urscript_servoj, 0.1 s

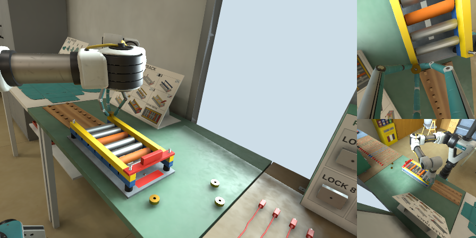R joints 101 25 -89 92 -85 93 104, 522 -1 85, 0 0 -100, -79 61 0, 22, tips 0 -19 198, 15 7 198, -13 9 198. Torso joints 281. Base. Camera 195 -814 453, 62 68 -38, 77 -61 16
servoj([1.7692, 0.4402, -1.5617, 1.5991, -1.4801, 1.6236, 1.8155])
rq_move(223)
set_thumb([0.000, -0.019, 0.198])
set_index([0.015, 0.007, 0.198])
set_middle([-0.013, 0.009, 0.198])
set_torso([0.281])
set_base([0.000, 0.000, 0.0000])

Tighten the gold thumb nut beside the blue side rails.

servoj([1.7726, 0.4425, -1.5660, 1.5973, -1.4802, 1.6199, 2.0455])
rq_move(245)
set_thumb([0.000, -0.001, 0.192])
set_index([-0.010, -0.006, 0.187])
set_middle([0.005, -0.011, 0.188])
set_base([0.000, 0.000, -0.0002])
